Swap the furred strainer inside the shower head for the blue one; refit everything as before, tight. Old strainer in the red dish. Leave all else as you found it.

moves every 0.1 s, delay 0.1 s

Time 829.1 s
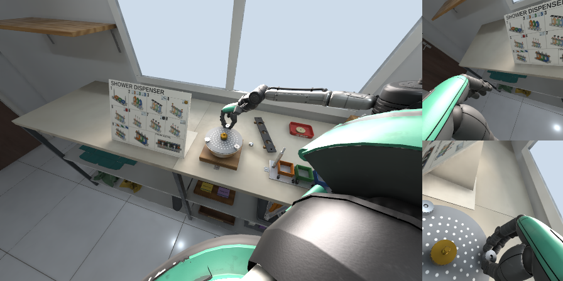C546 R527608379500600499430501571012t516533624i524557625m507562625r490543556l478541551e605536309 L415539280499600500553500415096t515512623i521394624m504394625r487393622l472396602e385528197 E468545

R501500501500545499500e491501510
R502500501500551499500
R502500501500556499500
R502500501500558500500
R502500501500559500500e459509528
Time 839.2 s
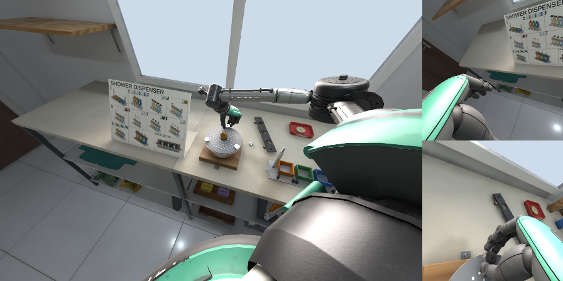C546 R527608380500600500572500569021t516528625i523562625m506566626r490542556l478542551e581541325 L415539280500600500553500415096t515512623i521394624m504394625r487393622l472396602e385528196 E468545

R500500498499441501500t499495499r500499507l501497504
R500499498499441501500t500499500l501499504
R500499498500444501500t500502500r500500503l500499504
R500499499501447501500r500500502
R500499499500451501500r500500502l500500502
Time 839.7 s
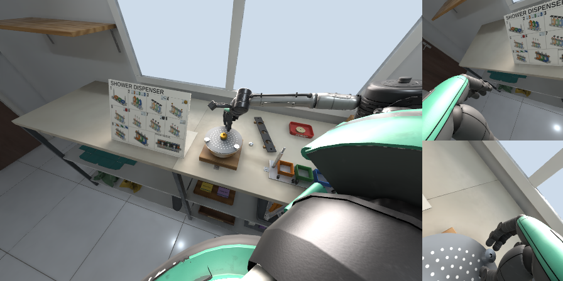C546 R527608379501600499482501598033t515523624i523570625m507570626r490541563l478539558e601537313 L415538280499600500553500415096t515512623i521394624m504394625r487393622l472396602e384528197 E468545

R500499500500456501500
R500499501500459501500r500500502
R501499502501461501500
R501499501501463501500
R501499501500461500500e490499511
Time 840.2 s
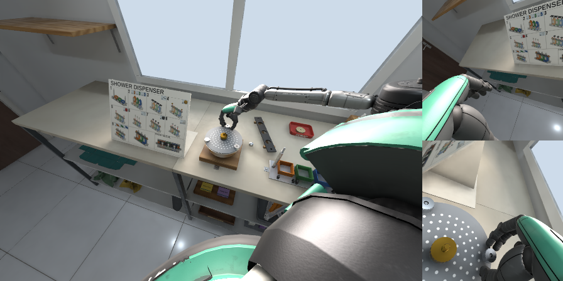C546 R527608379501600499420501561032t515523624i523570625m507570626r490540566l478539559e605536309 L415538280499600500553500415096t515512623i521394624m504394625r487393622l472396602e384528196 E468545

R500500500500458500500
R500499501500454500500
R500501500499449500500
R499500500499444500500
R499500500500442500500
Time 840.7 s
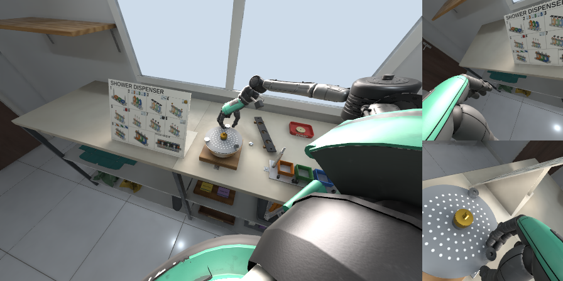C546 R527608379501600500401501486032t515523624i523570625m507570626r490540566l478539559e596538317 L415538280499600500553500415096t515512623i521394624m504394625r487393622l472396602e384528197 E468545

R500499500500442499500
R500499500500442499500
R500499500500442499500e437502521
R500499500500442498500
R500498501500442498500
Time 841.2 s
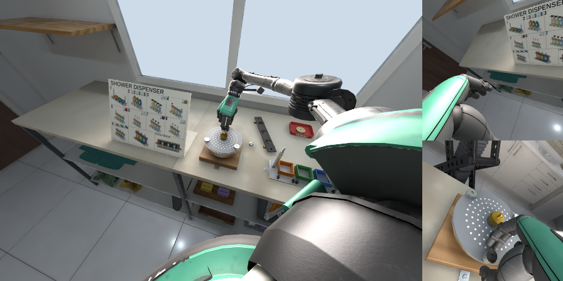C546 R527608379499600500458500409032t515523624i523570625m507570626r490540566l478539559e569542329 L415538280499600500553500415096t515512623i521394624m504394625r487393622l472396602e384528197 E468545

R500500500500442498500
R500499501500452498500
R501499501500472498500
hold
R501501500
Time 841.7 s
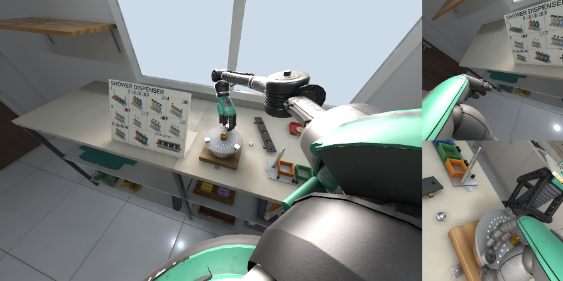C546 R527608379499600500531500405032t515523624i523570625m507570626r490540566l478539559e553542332 L415539280499600500553500415096t515512623i521394624m504394625r487393622l472396602e385528197 E468545

hold
hold
hold
Rt500504500i500495500m500494500
hold
Rt500504500i500495500m500494499
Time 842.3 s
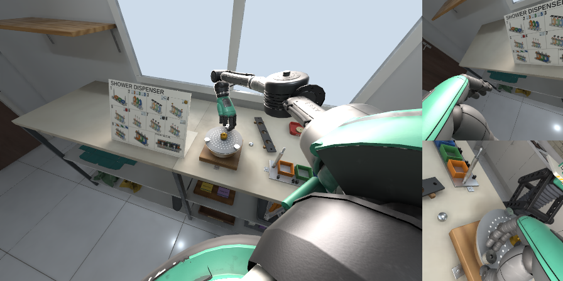C546 R527608379500600500531500405027t515525624i523567625m507567626r490540566l478539559e553542331 L415539280499600500553500415096t515512623i521394624m504394625r487393622l472396602e384528196 E468545

Rt500503500i500495500m500494499
Rt500503500i500495500m500495500
Rt500503500i500495500m499500500
Rt500504500i500495500m500501500
Rt500504500i500495500
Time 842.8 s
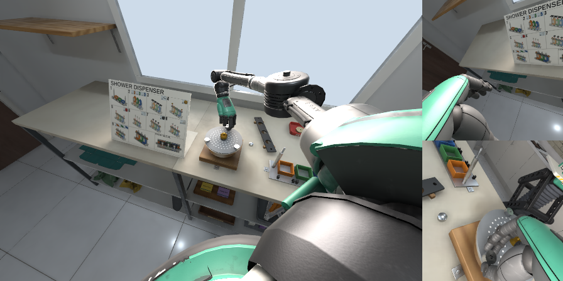C546 R527608379500600500531500405017t515530624i523560626m506563626r490540566l478539559e553542332 L415539280499600500553500415096t515512623i521394624m504394625r487393622l472396602e384528197 E468545

Rt500501499i500498499m500498499
Rt501508498i499495498m500494498r500500498l501500499
Rt501514496i498492497m499491497r500500497l501500497
Rt502518494i498490496m499491496
R500499500500504500500t501513496i499493497m500493497r500500497l501500497
R500499500500512500500t501512496r500500497
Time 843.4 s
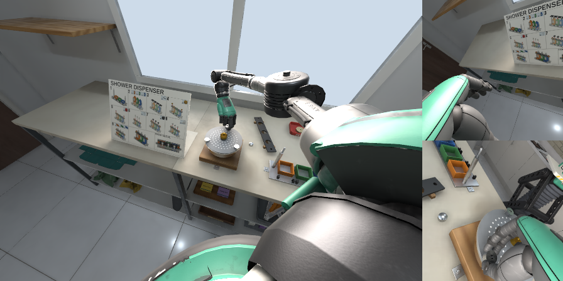C546 R527608379500600500530500405012t515533624i523558625m506562625r491540563l479539557e552542331 L415539280499600500553500415096t515512623i521394624m504394625r487393622l472396602e384528196 E468545

R500500500501525500500l500500498e507499500
R500500500501541500500r499500497l500500498
R500500499501552501500
R500501499500557501500t502514496i498492498m499491497r500501497l500501498
R500500500500558501500t502516495i498491497e558497487
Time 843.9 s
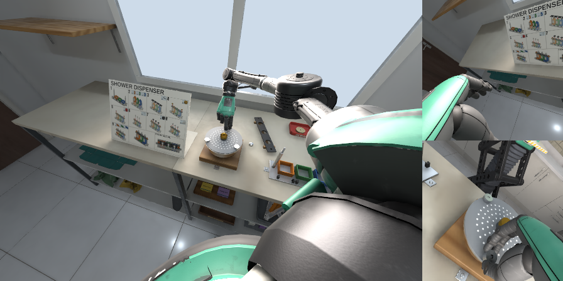C546 R527608379501600501470501405013t515533624i524558625m507563625r490540559l479539553e560542331 L415539280499600500553500415096t515512623i521394624m504394625r487393622l472396602e384528197 E468545

R500500500500558501500t502518493i498490496m499490496r500501498
R500501500501559501500t502518494r499501498l500501499
R500501501501559501500
R501500501501557501500r500501499l500501499
R501500501501555501500
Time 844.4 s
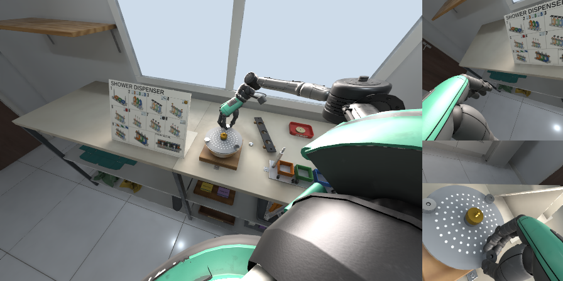C546 R527608379501600499403501475012t516533624i524558625m506562625r490542556l478541551e588540322 L415539280499600500553500415096t515512623i521394624m504394625r487393622l472396602e384528197 E468545

R501501502501552501500
R501501502502546501500
R501500501502541501500
R501500501501539501500
R501500501500538500500
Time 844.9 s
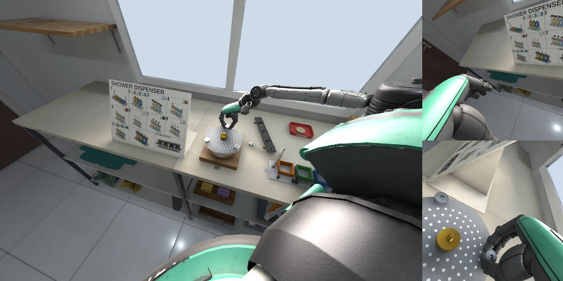C546 R527608379500600499416500554012t516534624i524558625m506562625r490542556l478541551e604536311 L415539280499600500553500415096t515512623i521394624m504394625r487393622l472396602e384528197 E468545

R501500501500538499500
R501500501500539500500
R501500501500542500500e493500508
R501500501500548500500
R501500501500555499500t500517494r499501499
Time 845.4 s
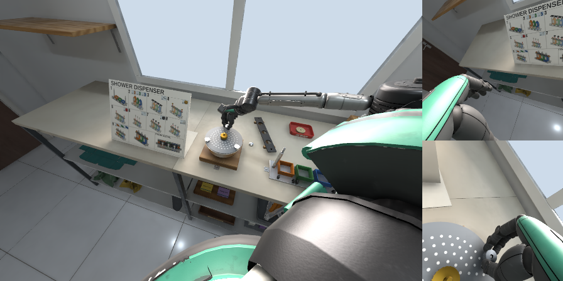C546 R527608379500600499469501595012t516534624i524559625m506562625r490542556l478541551e604536310 L415539280499600500553500415096t515512623i521394624m504394625r487393622l472396602e385528197 E468545

R502500501501558500500
R502500501501559500500e461507528
R503500501500559500500
R503500501500558499500t500514495i498491497m500492497
R503500501500558499500t500517494i498491497m500491497
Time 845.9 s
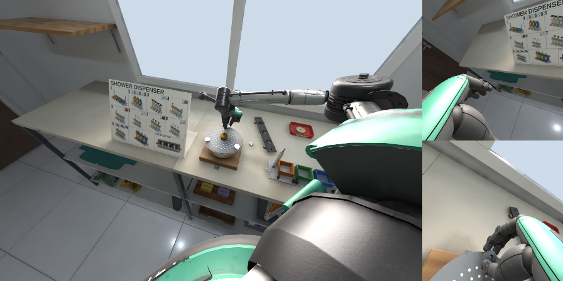C546 R527608380498600500563501577012t516533624i524558625m506562625r489543556l478542551e589539322 L415539280499600500553500415096t515512623i521394624m504394625r487393622l472396602e385528197 E468545

R503500500500553499500t500519493i498491497e458509516
R502499499499534500500
hold
R502500499500502500500
hold
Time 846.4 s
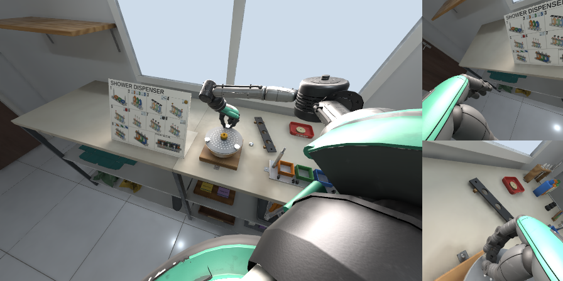C546 R527608380499600500596501528012t515532624i524557625m507562625r489543556l478542551e573543328 L415539280499600500553500415096t515512623i521394624m504394625r487393622l472396602e385528196 E468545

Rt501518493i498492497m499492496
R501500499500498500500t501509497i499496498m499496498
R501500500500496500500t500500501i501500500m500500501
R501499500500491500500t500499500i500501500m500501500
R501499499499484500500t500499500i500502500m501502500
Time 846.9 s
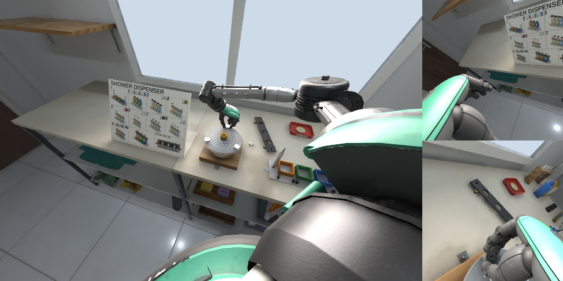C546 R527608380500600500595500530015t515530624i524558625m507562626r489543556l478542551e573543328 L415539280499600500553500415096t515512623i521394624m504394625r487393622l472396602e385528196 E468545

R500500499499471500500t500499499i500503500m500503499
R500500499500456500500t499498500i500503500m500504500
R500500499500446500500t499493500i500510500m500507500r500499502l500499501
R500500498500442500500t499492500r500498506l501498505e545488477
R500499498500441501500t499495500m499503500r500499504l500499504
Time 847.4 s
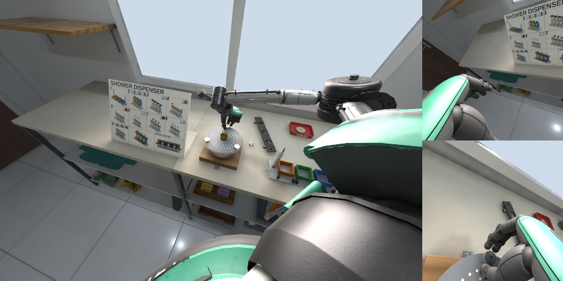C546 R527609380500600499558500582028t515525624i524566625m507569625r490542557l478541552e586540323 L415539280499600500553500415096t515512623i521394624m504394625r487393622l472396602e384528196 E468545

R499499498500441501500t500499500r500499507l500499503
R500499498500443500500t500502500l500500502
R500499498500446500500r500499504
R500499499500450501500r500500502l501500502
R500499500500455502500
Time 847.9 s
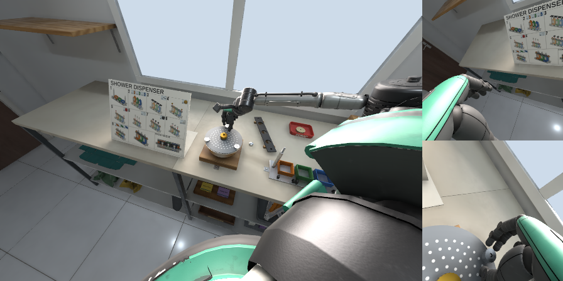C546 R527609379501600499465502594032t515523624i524570625m506570625r490540565l478540557e603536311 L415538280499600500553500415096t515512623i521394624m504394625r487393622l472396602e384528197 E468545

R500499501501459501500l501500502
R501499501501462501500
R501499501501463501500
R501499501500461500500l500499501
R500500500500458500500
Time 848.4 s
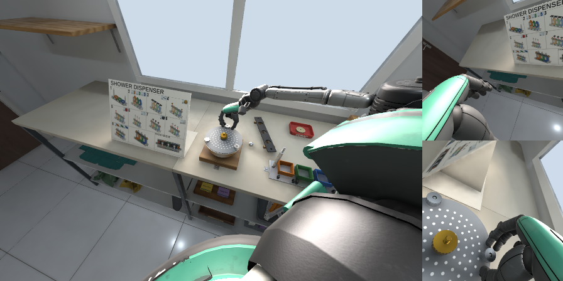C546 R527608379501600500413501550032t515523624i524570625m506570625r490540566l479540559e604536310 L415538280499600500553500415096t515512623i521394624m504394625r487393622l472396602e384528197 E468545

R500500500500454500500l500500501e479504518
R500500500500449500500
R500499500499444500500
R499500500499442500500
R499500500500442499500e445507527
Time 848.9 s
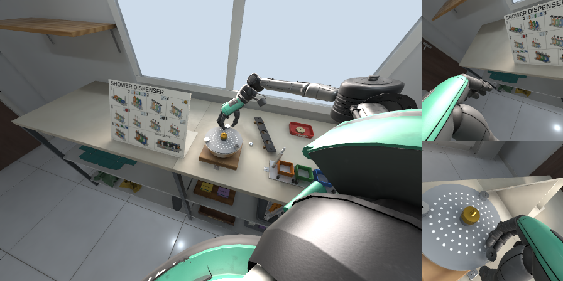C546 R527608379500600500406500467032t515523624i524570625m506570625r490540566l478539560e592539320 L415538280499600500553500415096t515512623i521394624m504394625r487393622l472396602e384528197 E468545

R500500500500442499500
R500499500500442498500
R500499500500442498500
R500499501500441498500
R500499501500441498500e458495505
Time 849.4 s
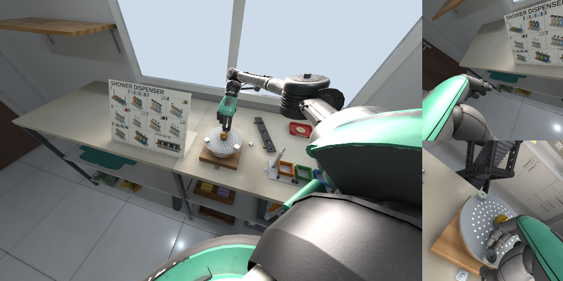C546 R527608379499600501477500403032t515523624i524570625m506570625r490540566l478539560e564542330 L415539280499600500553500415096t515512623i521394624m504394625r487393622l472396602e384528196 E468545

R500499500500452498500
R501498500500473498500
hold
hold
hold
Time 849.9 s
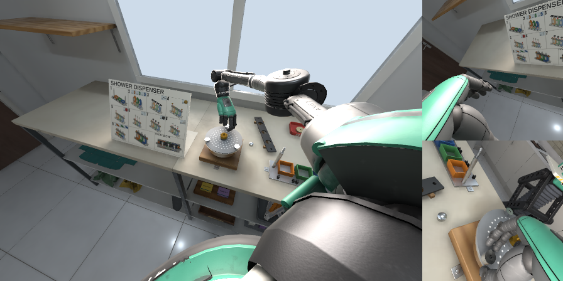C546 R527608379499600500531500405032t515523624i524570625m506570625r490540566l478539560e553541332 L415538280499600500553500415096t515512623i521394624m504394625r487393622l472396602e384528197 E468545

Rt500502500m500498500
Rt500504500i500497500m500495500
R500500500t500504500
Rt500504500i500496500m500495500
Rt500504500i500497500m500495500
Rt500504500i500497500m500495500
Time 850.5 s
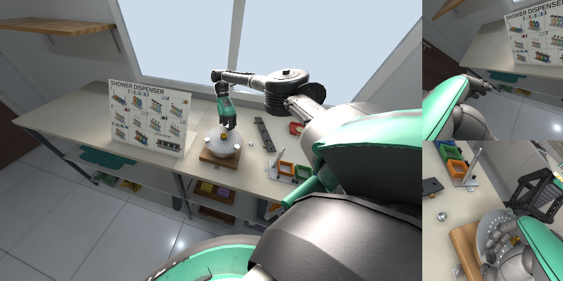C546 R527608379500600500530500405023t515528624i524567625m506565625r490540566l478539560e552541332 L415538280499600500553500415096t515512623i521394624m504394625r487393622l472396602e384528197 E468545

Rt500504500i500496500m501500500
Rt500504500
Rt500499500i499496500
Ri499496501
hold
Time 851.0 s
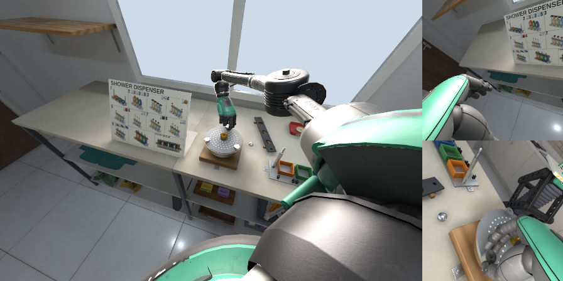C546 R527608379500600500530500405017t515531625i524561625m507564626r490540566l478539560e552541332 L415538280499600500553500415096t515512623i521394624m504394625r487393622l472396602e384528197 E468545

Rt500503499i500500499m499498499
Rt501510498i500497498m499495498r500500498l501500498
Rt501511497r500500497
Rt501511497i499495499m500494498l501500497
R500500500500507500500t501512496i499494498m500493497r500500497
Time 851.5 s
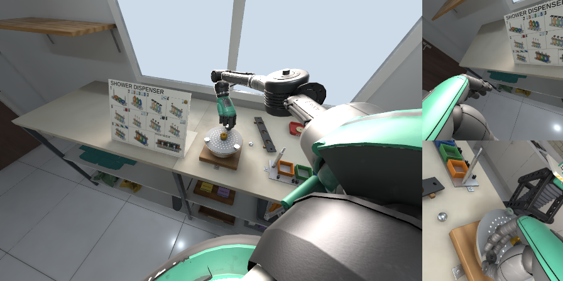C546 R527608379500600500530500405014t515532624i524559625m506563625r490540564l479539558e552541332 L415538280499600500553500415096t515512623i521394624m504394625r487393622l472396602e384528196 E468545

R500500500501517500500t501513496m500492497r500500497l501500497
R500500499501534500500t501514496i499494498r500500497
R500500499501548501500r500500497l500500498
R501501500500556501500t501515495m499492497r500501497l500500498e542500495
R500501500500558501500t501516495i498493498m499491497l500501498
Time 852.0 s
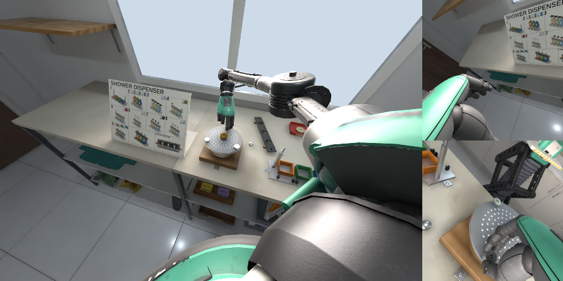C546 R527608379501600501489501401013t515533624i524559625m507563625r490540560l479539555e558542331 L415538280499600500553500415096t515512623i521394624m504394625r487393622l472396602e384528197 E468545

R500501500500558501500t501517494i498492497m499490496r500501498l500501498
R500501500501558501500t502518494i498491497m499489496r500501498
R500501501501558501500l500501499e560491473
R500501501501558501500r500501499l500501499
R500501501501557501500t501518493r500501499
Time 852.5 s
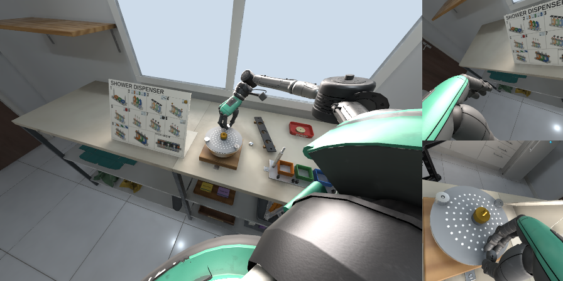C546 R527608379502600500410501455012t516534624i523559625m506563625r490541557l478541552e586540323 L415538280499600500553500415096t515512623i521394624m504394625r487393622l472396602e384528197 E468545

R501501501501555501500
R501501501501550501500
R501501502501544501500
R501501502502540501500t499518493i498490496r499501500
R501500501501538500500
